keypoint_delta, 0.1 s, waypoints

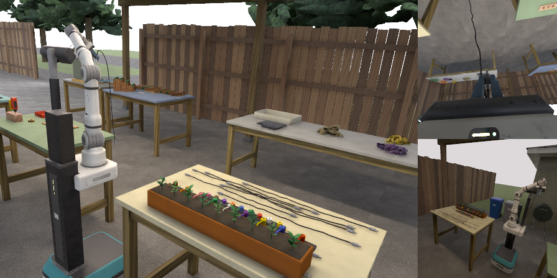R -757 127 2188, 47 69 54, -75 -1 66, 14. Base. Camera 816, 2 29 96, 100 -6 0

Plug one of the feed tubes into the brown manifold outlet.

R499500499488500509508500491 B507501492
